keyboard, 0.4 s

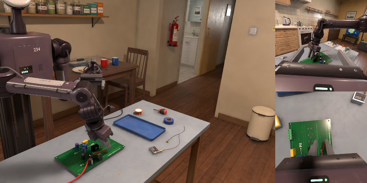R -113 547 821, 24 92 30, 78 0 -62, 24. L -213 351 1013, 12 7 -99, -99 -1 -12, 110. Base. Camera 590, 2 34 94, 100 -5 0

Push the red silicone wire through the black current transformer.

R> a25 r69 s30 i6 l5 L> a1 s1
